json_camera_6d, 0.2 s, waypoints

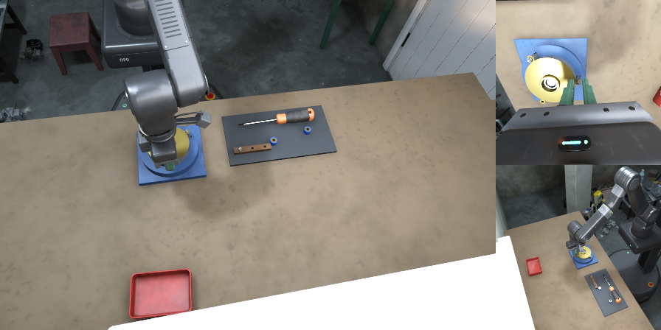R -178 -9 766, -6 47 88, 25 86 -45, 15. Base. Camera 750, 6 -47 -88
{"arm": {"position": [-0.178, -0.009, 0.766], "rotation": [0.966, -0.196, 0.169, 0.252, 0.859, -0.446], "gripper": 0.015}, "base": [0.000, 0.000, 0.000]}

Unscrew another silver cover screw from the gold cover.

{"arm": {"position": [-0.178, -0.009, 0.767], "rotation": [0.963, 0.261, -0.075, -0.265, 0.842, -0.470], "gripper": 0.015}, "base": [0.000, 0.000, 0.000]}
